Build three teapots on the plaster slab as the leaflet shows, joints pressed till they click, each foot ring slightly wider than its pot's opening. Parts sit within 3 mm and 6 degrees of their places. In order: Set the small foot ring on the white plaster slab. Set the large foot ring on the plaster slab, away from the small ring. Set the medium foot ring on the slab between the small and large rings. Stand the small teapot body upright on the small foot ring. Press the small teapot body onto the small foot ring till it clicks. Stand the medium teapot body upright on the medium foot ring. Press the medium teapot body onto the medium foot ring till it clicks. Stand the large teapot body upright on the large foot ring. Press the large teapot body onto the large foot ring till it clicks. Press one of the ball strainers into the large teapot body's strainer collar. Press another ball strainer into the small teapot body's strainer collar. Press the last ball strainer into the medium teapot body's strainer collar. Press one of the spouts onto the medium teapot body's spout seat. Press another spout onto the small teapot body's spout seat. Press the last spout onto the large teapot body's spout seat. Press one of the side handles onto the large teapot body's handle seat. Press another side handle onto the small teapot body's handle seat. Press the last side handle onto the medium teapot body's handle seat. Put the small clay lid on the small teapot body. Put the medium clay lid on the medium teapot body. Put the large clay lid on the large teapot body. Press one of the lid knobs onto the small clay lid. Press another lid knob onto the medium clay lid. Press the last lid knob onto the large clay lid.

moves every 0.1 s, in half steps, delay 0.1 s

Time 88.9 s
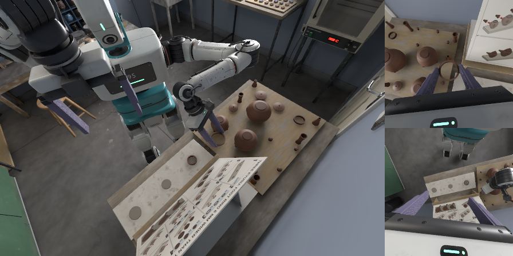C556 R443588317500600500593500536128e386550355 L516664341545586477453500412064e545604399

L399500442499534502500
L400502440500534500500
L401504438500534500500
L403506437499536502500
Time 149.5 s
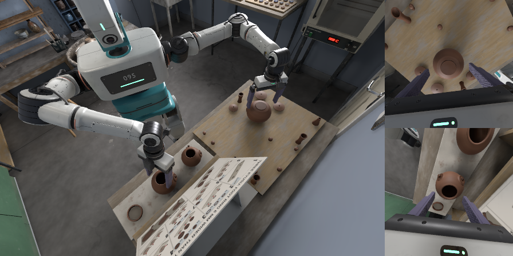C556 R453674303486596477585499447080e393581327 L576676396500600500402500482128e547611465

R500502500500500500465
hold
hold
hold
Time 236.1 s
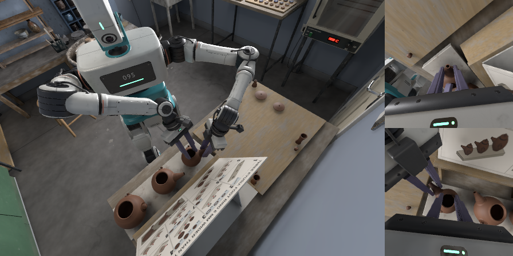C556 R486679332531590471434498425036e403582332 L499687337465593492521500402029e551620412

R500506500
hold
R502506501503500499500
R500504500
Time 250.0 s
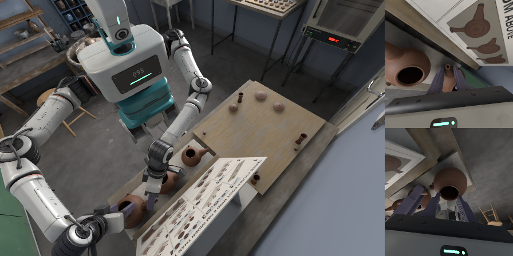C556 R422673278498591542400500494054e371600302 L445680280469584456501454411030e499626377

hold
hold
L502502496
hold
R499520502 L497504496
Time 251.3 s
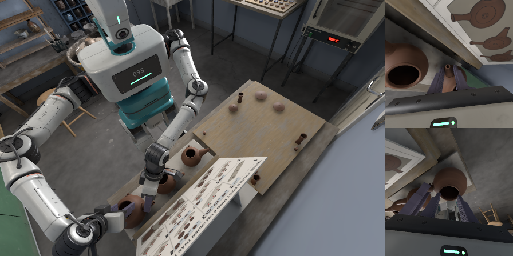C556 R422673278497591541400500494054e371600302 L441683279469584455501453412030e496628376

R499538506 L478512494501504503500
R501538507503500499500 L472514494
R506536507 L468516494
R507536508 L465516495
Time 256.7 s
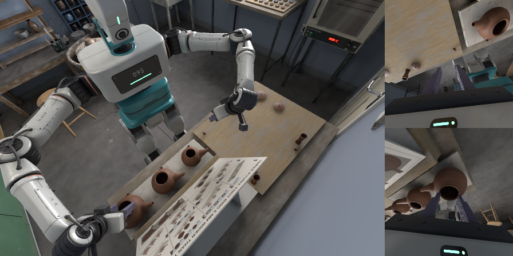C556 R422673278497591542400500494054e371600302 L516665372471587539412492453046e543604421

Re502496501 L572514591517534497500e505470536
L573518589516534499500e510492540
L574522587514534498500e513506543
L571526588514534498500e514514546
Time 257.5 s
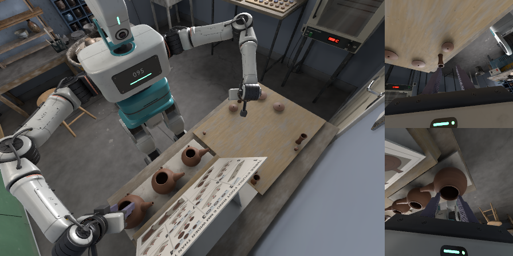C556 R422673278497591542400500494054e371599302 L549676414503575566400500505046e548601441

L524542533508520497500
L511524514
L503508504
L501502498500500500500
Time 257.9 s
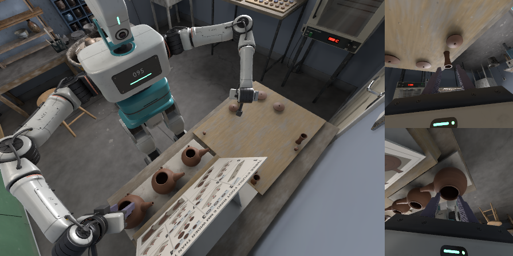C556 R422673278497591542400500494054e371599302 L555684423514571569402500520046e549605444

L499500497
L500502500
L502522505
L505542513
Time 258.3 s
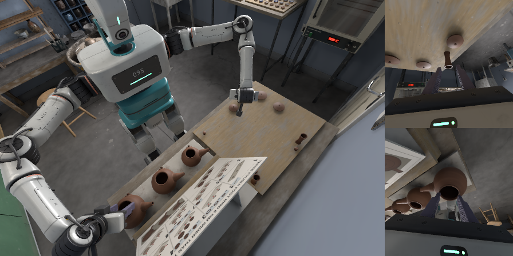C556 R422673278497591542400500494054e371599302 L556685423514571569402500520046e549605444

L507550519
L507548519
L504542515
L503534512
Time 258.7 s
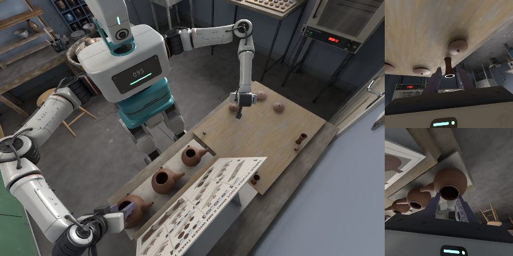C556 R422673278497591542400500494054e371599302 L557696427514571569402500520046e549609445

L502524510
L501518507e500502496
hold
hold
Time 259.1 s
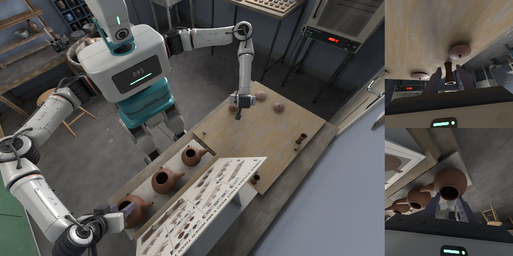C556 R422673278497591542400500494054e371599302 L557701429514571569402500520046e549611445

hold
L501500498500500500460
L501500498500500500460
L500500500500500500460
hold
L500500500500500500470
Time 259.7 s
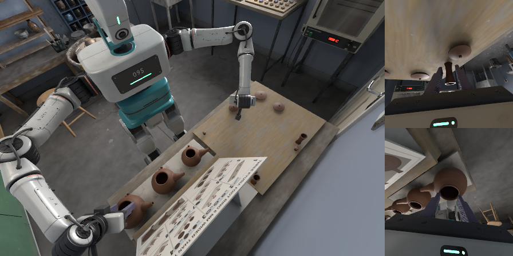C556 R422673278497591542400500494054e371599302 L557701429514571569402500520040e549611444

hold
L501496498
L501490498
L498482499
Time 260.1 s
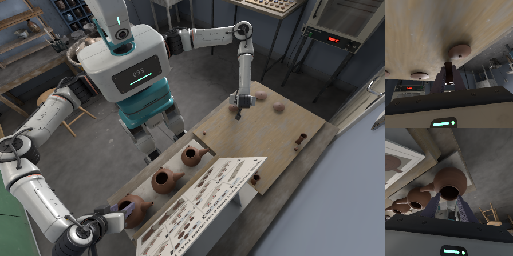C556 R422673278497591542400500494054e371599302 L557700429514571569402500520021e549611445

L498476499
L500478500
hold
L500498500503500499500
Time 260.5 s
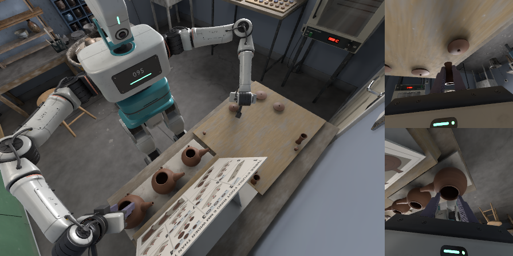C556 R422673278497591542400500494054e371599302 L557696429514571569402500520021e549609446

hold
hold
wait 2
L501498498
hold
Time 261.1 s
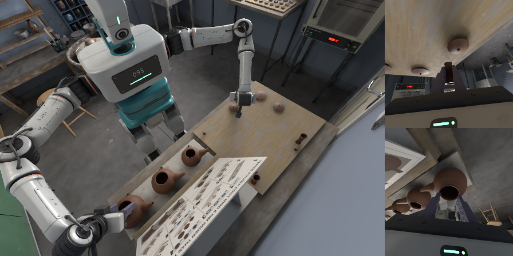C556 R422673278497591542400500494054e371599302 L557696429514570570402500520021e549609446

hold
L500500500
hold
L497498496499500502500
L479484484494494504500
L456470466489488504500
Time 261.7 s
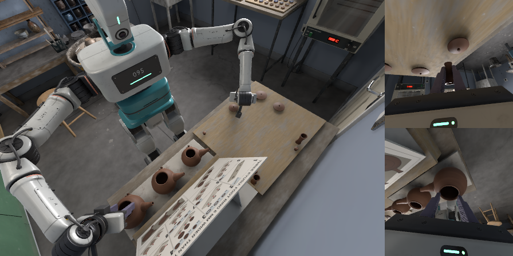C556 R422673278497591542400500494054e371599302 L557695429514570570402500520021e549609446

L434468447484486506500
L419474433481482507500
L410478427481480509500e496486471
L409482425481480509500e496486471
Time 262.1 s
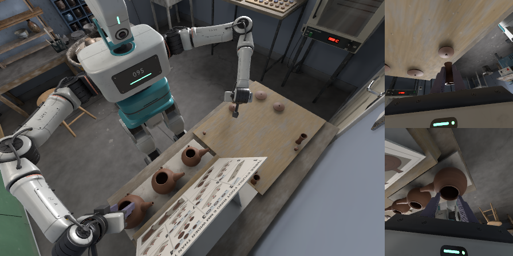C556 R422673278497591542400500494054e371599302 L544689418504579562400498510021e549606445

L408486422480482510500e496490471
L408488424480482510500e495492469
L409488425481480509500e495496469
L410488423479480508500e493494468
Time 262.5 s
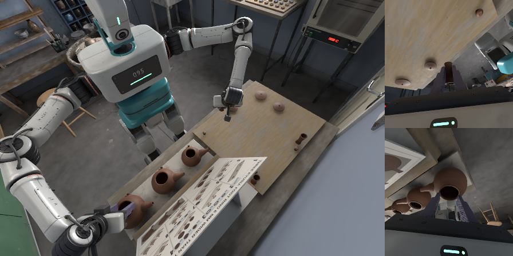C556 R422673278497591542400500494054e371600302 L524686402492587549400492497021e548604438

L409492420478480510500e492496465
L409492420478480510500e490494464
L409492420480482510500
L409490420478482510500
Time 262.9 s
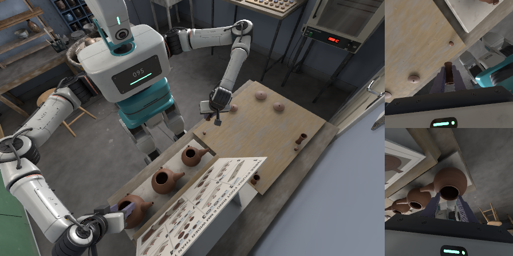C556 R422673278497591542400500494054e371599302 L505683385480592533402485484021e546602429

L412492419478480510500
L412492419478480510500
L412494419478480510500
L412494419479482508500
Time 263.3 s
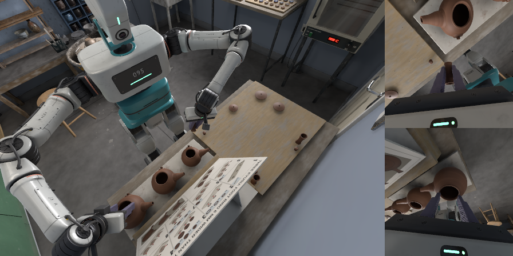C556 R422673278497591542400500494054e371600302 L488681370472594518406477475021e543603420

L413494417479482508500e473492450
L413494417478480510500
L415494418478480510500
L415494416478482510500
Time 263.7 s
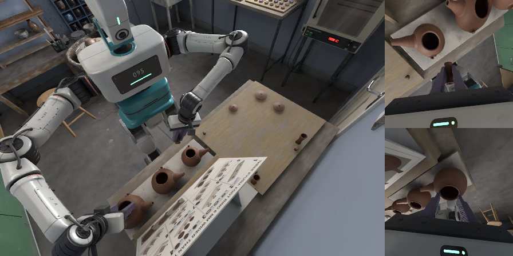C556 R422673278497591542400500494054e371599302 L466679350465594496413466466021e537602409

L414494416478482510500
L414494416479480508500
L416496415479480508500
L418498415476480509500
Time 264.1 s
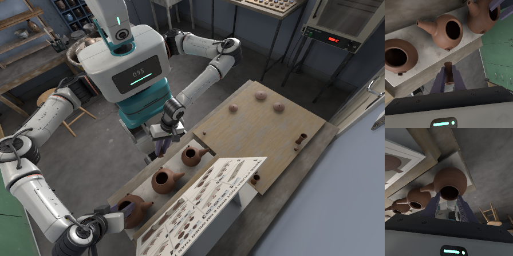C556 R422673278497591542400500494054e371599302 L447678333461589478420455460021e528601397

L418498415476480509500
L419500414479482508500e427494448
R500512500 L420504412479482508500
R500516500 L427508415479482508500
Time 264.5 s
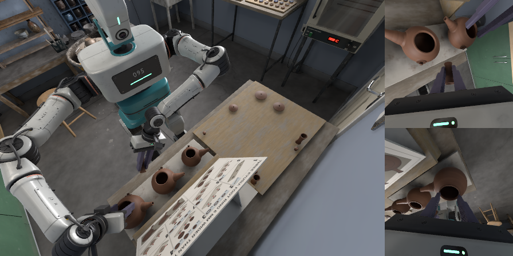C556 R422673278497591542400500494054e371599302 L429678315460582459429444457021e514601385

R500518500 L445512428481484507500
L468516445485488504500
L487512467
L500506487497498501500
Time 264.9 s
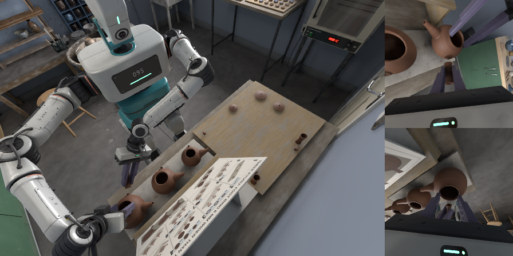C556 R422673278497591542400500494054e372600302 L416680300462574444437435457021e501605378

hold
hold
L501502498
hold
R499522502 L501504494
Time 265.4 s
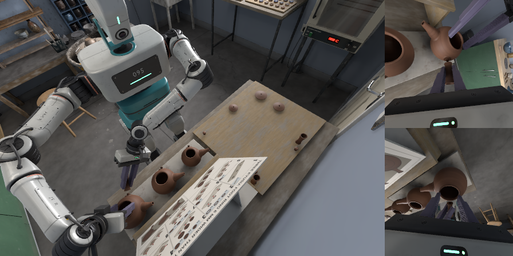C556 R422673278497591542400500494054e372600302 L416680299462573443438434457021e500607377

R496528503 L501510487500502500500
R494534504 L503512484
R494540504501500503500 L505510485
R494542504 L501506487
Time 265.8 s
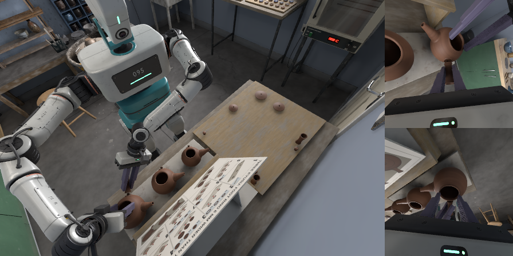C556 R422673278498591541400500494054e371600302 L417682297462573443437434458021e499608377

L500506491
hold
L503500495
L504502491
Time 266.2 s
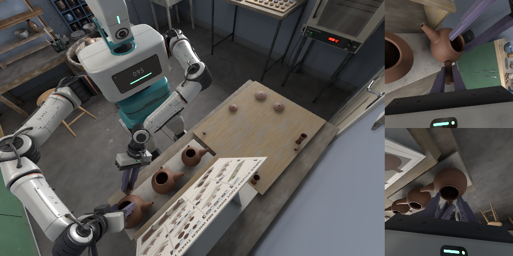C556 R422673278497591541400500494054e371600302 L417682296462573443437434458021e499609377

R493542506 L504506486
L504508486e493500497
Le495498497
hold
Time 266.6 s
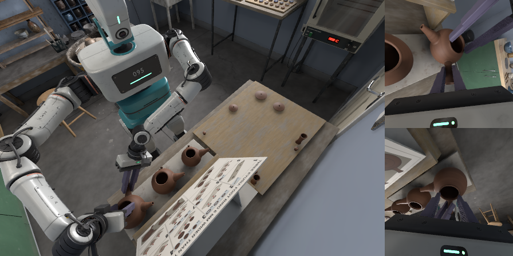C556 R422673278497591541400500494054e371600302 L417683295461573443437434458021e499609377

hold
R492542507 L508510484
R491544509 L512516475501498498500
R492544512505500503500 L517520468499496497500
R491544514 L521524464499494497500
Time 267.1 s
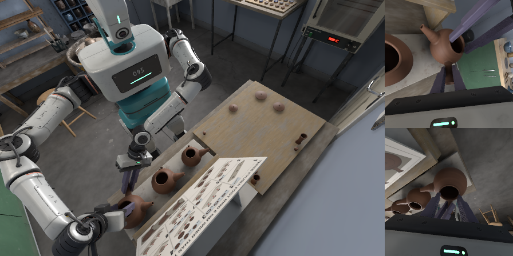C556 R422673278498592540400500494054e371599302 L417683295461573444437434458021e498609376

L522526462
R491544515 L522526462500494496500
hold
hold
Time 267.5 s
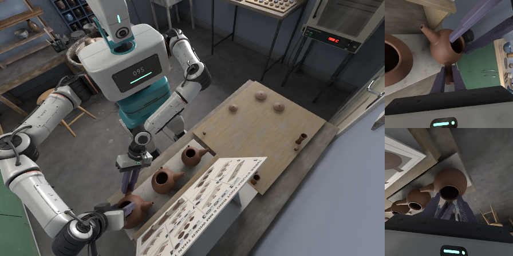C556 R422673278498592539400500494054e370599302 L417683295461573444438434458021e498610376

R492544512 L516520470499496497500
R491542509 L509514480499498497500
R492542507 L506508487
R493542506 L503504495500500500500e496492498
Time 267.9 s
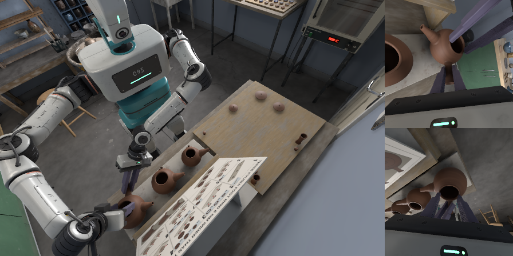C556 R422673278498592540400500494054e370599302 L417683295461573444438434458021e499610377

R494542504 L499502497e498494499
L498500499e502498501
L497500501e502496501
R492542503501500503500
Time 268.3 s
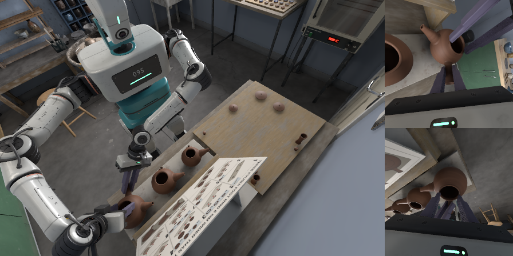C556 R422673278498591542400500494054e371600302 L417683295461573444438434458021e499609376

hold
hold
R496524500502500501500 L498500499
R498510499 L501502498500500500520
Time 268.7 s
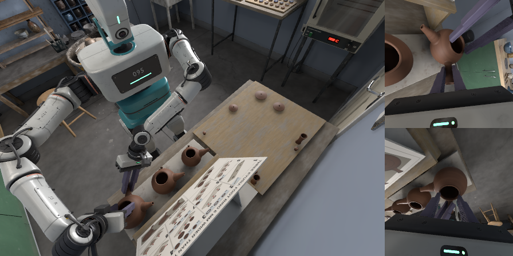C556 R422673278498591542400500494054e371600302 L417683295461573444438434458021e498608377

R500506500500498500500 L502502496
R500506500
hold
R500504500 L499500502
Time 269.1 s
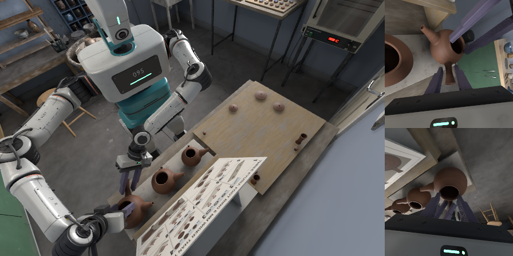C556 R422673278497591542400500494054e371600302 L417683294461573444438434458041e499608377

R500494500 L500492513
R500482500 L503480526
R500468500500502500500 L506468540
R502460501500502500482 L510462549500500500506
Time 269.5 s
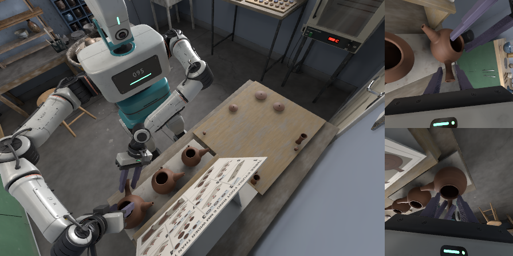C556 R422671278497591542400500493054e371599302 L417680297461573444438434458041e501606378

R506436507500498500500 L526452558497504496500
R516414514500496500500 L547446564495510491500e557442544
R529410527500494500500 L568452567493514488500e564440556
R540418541500492500500 L581466568492516485500e568450567
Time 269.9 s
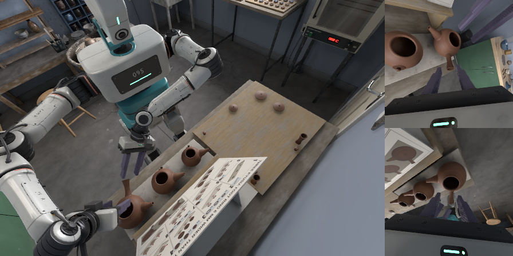C556 R423660279497591542400500493054e371593303 L421671308461572443436434461047e511597384

R553434551500492500500e531462514 L587478565492516485500e571460575
R563448558500494500500 L591484560492516485500e567468580
R570462563502494501500 L597488556492516483500e563470587
R572474569502494501500 L599492553492516483500e558474593
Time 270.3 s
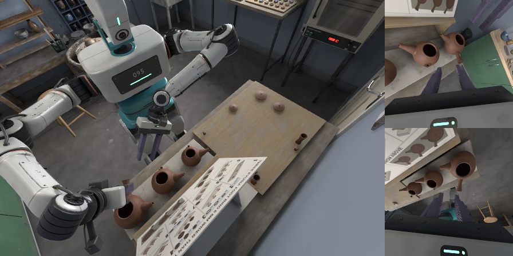C556 R435642290495591541401500488036e377585306 L441663323463572442424440475047e526588401

R573486570500494500500 L602496546492516485500e550480596
R573496570500494500500 L606498538492516485500e542484599
R573506570501494498500 L607500530492516485500e537494597
R573516570503492499500 L608502524492516485500e533510590
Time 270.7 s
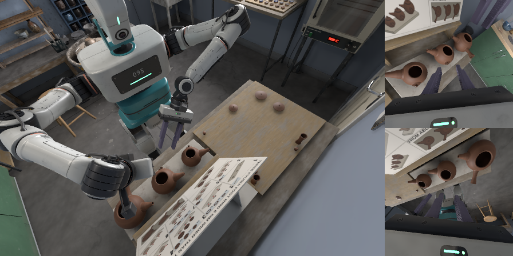C556 R451638305492591541402499483036e388581309 L464662334464572441415448488047e537583422

R573524567501492498500 L610506514492516483500
R572534564500494500500 L612508506492516483500
R568544563500494500500 L613510500492518483500
R565552559501494498500 L612510492490518484500
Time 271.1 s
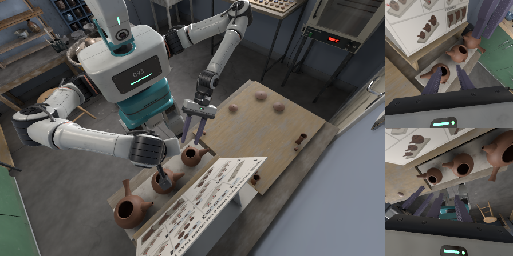C556 R464642319490591541403500478036e400582312 L484662337465573441410457500047e544589440

R559564554501494498500 L610512483490516484500
R551574546500494500500 L607514475491516482500
R540584536500494500500 L605518469491516482500
R529588527501494498500 L605520465490516484500
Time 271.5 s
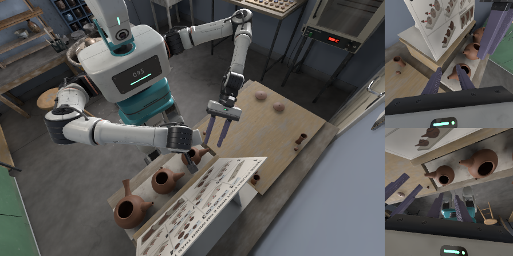C556 R478655331488591540404499473036e413589316 L509664335466572440406467514047e548601447

R517576515501496498500 L601520459490516484500e503530466
R507556508501496498500 L597524453491516482500e500530453
R502530501 L596528450489516482500e497532446
R500510500 L595534447490516484500
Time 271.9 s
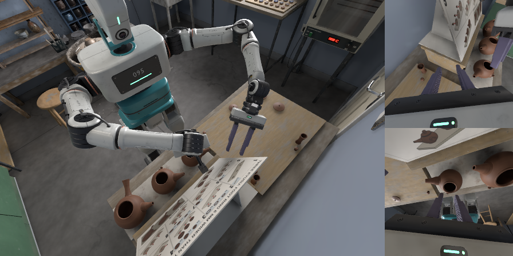C556 R483673337486590541405500468036e419597317 L534669326467572439406481529047e549609441

L590540445490514484500
L580548447490514484500
L555550457492510485500
L531546472494506489500
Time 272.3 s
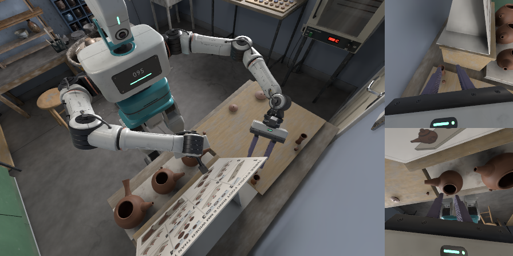C556 R484674337487591540405500468036e419598316 L553678315467571438409494541047e546619425

L513528486497504492500
hold
L503500499
L502500501498498499500
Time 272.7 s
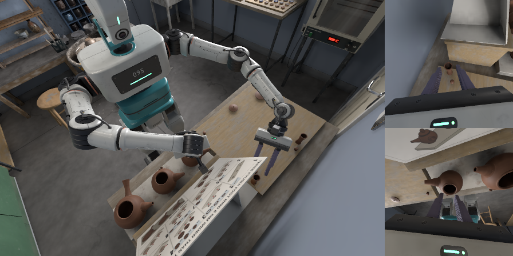C556 R484674337487591540405500468036e419598316 L556684311468571437411499545047e543623418

hold
L500500500
L501502498
L497522492
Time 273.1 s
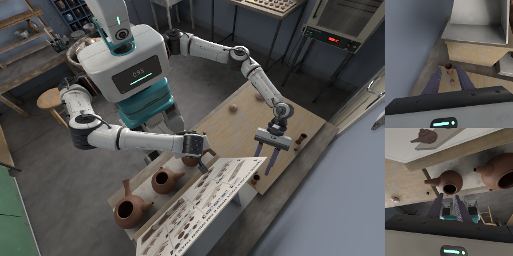C556 R484674337487590540405500468036e419598316 L557684311468570436410500544047e543623419

L492542483
L491550481
L491548481
L492542483501500498500
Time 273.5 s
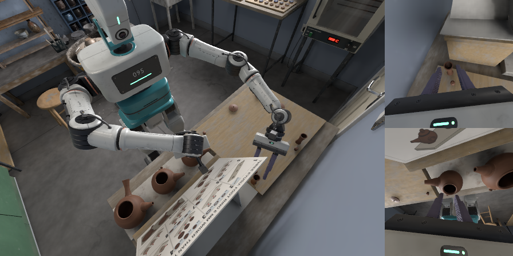C556 R484674337487590540405500468036e419598316 L556692308468571437410500545047e540628414

L493534488
L495524491
L498518495
L500510496
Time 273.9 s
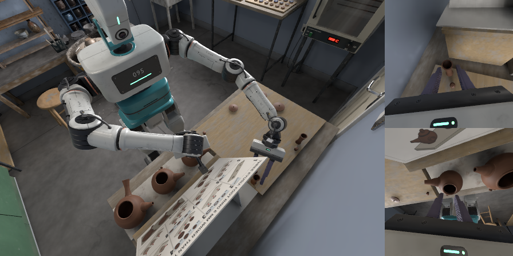C556 R483674337487591540405500468036e419598316 L554699306468571437411500545047e536632409

hold
L500500500
L500500500500500500460
L500500500500500500460
L500500500500500500460
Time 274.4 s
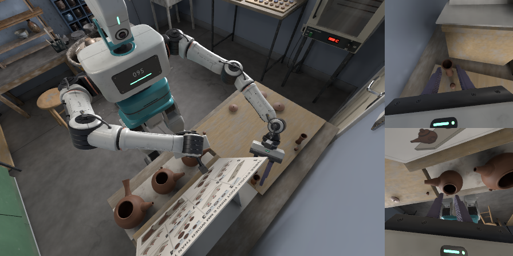C556 R484674337487590540405500468036e419598316 L554701305469571437410500545047e535633408

L500500500
L500500500500500500475
hold
L500498500
L500492500
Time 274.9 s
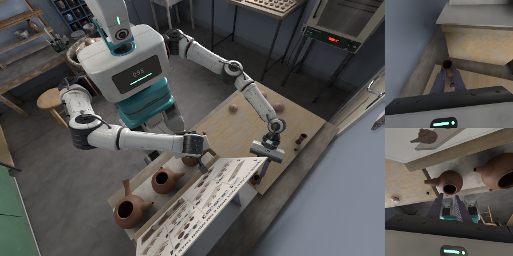C556 R483674337487590540405500468036e419598316 L554701305469571437411500545021e535633408

L500486500
L500478500
L502474501
L500482500
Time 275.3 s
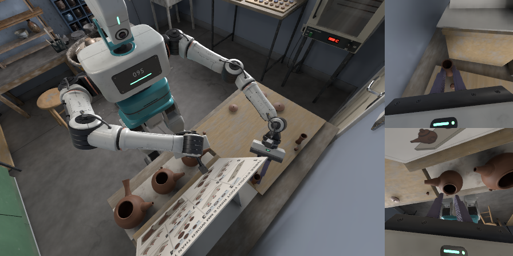C556 R484674337487590540405500468036e419598316 L554698305469571437410500545021e537631409

hold
hold
hold
L496472503494506495500
